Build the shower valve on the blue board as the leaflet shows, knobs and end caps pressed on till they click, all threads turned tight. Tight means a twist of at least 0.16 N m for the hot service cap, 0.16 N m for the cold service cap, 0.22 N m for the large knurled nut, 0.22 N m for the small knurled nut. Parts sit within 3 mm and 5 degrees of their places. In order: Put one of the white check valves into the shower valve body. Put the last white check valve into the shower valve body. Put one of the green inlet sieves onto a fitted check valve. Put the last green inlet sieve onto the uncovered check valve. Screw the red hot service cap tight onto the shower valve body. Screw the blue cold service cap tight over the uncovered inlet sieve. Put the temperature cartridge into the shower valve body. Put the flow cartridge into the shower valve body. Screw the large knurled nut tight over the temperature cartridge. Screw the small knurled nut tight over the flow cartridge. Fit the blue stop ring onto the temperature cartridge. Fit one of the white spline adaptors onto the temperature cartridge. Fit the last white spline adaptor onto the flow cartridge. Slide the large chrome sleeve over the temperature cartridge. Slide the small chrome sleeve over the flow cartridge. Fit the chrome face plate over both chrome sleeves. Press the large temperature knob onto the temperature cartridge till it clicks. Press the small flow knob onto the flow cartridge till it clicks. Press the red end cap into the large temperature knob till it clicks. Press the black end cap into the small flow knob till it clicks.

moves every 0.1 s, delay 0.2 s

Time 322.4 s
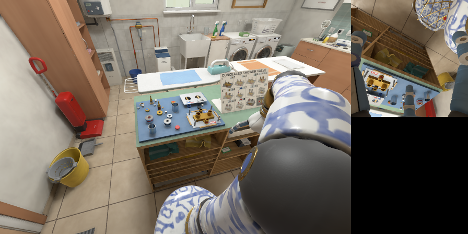C543 R573607327500600500403500475142t500418647i571541647m429541647e527534260

hold
B502500500
B508499500
B516497500
B523495500
B530494500
B535493500
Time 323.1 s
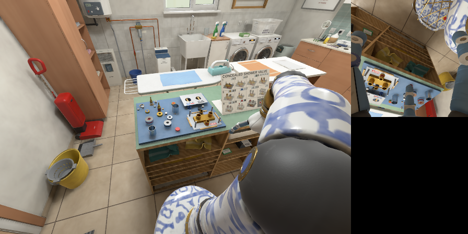C543 R573607327500600501403500475142t500418647i571541647m429541647e527534259

B540492499
B543492499
B545492500
B546492500
B546491500
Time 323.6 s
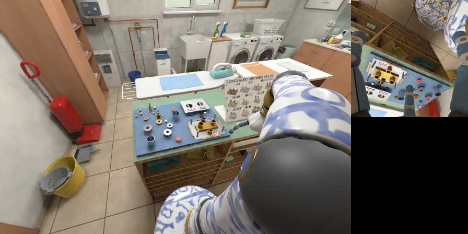C543 R573607327500600500403500475142t500418647i571541647m429541647e527534257

B542492500
B538493499
B535494499
B529495500
B521496500
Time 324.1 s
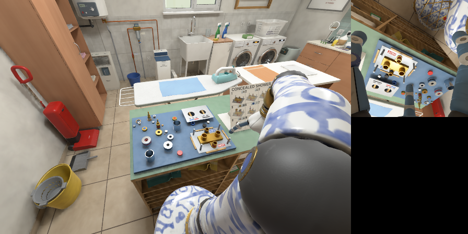C543 R573607327500600500403500475142t500418647i571541647m429541647e527534258

B513497500
hold
hold
hold
hold
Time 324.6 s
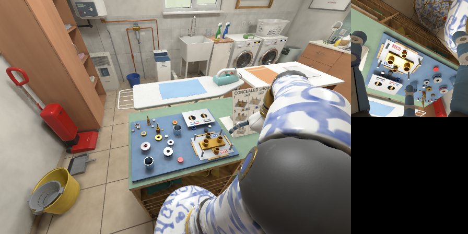C543 R573607327500600500403500475142t500418647i571541647m429541647e527534260

hold
hold
R499493503500503500500
R496488509500509500500
R490497521500520500500
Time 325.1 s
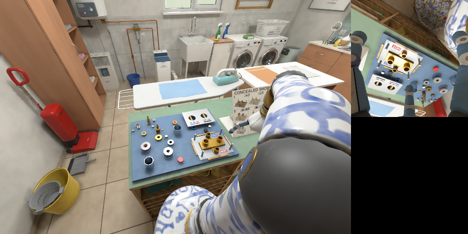C543 R573607327500600500403500476142t500418647i571541647m429541647e527534260

R486511533500531500500
R483520541500538500500
R482523543500541500500
R482524542501542500500
R482524543501542500500
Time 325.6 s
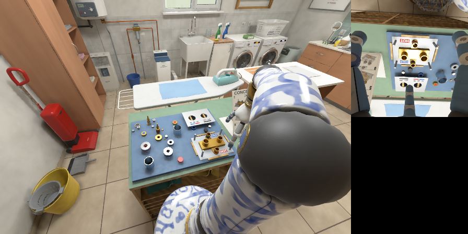C543 R566611343500600500404500528142t500418647i571541647m429541647e530533269

R481524543501542500500
R481525544501542500500
R481525543501542500500
R481525543501543500500
R482525543502542499500
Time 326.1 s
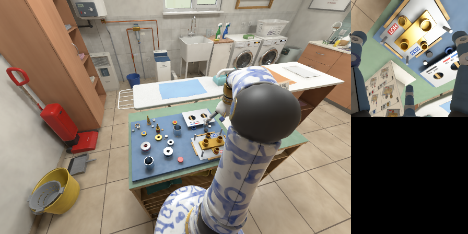C543 R556624367500600499455501589142t500418647i571541647m429541647e534537290

R482525543502542499500
R481525544501542500500
R481525544501542500500
R481525544502543500500
R482524543502542499500
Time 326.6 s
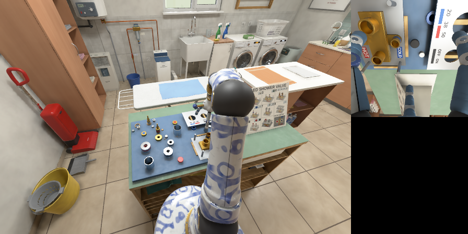C543 R545638391500600499535501594142t500418647i571541647m429541647e533547313

R482524543501541499500
R482524541502539500500
R486520533502533500500
R490514524501524499500
R495507513501512499500
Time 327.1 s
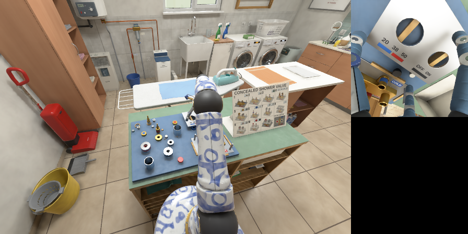C543 R535652414500600499591501541142t500418647i571541647m429541647e525567335

R498502505
hold
R500499500501500500500
hold
hold
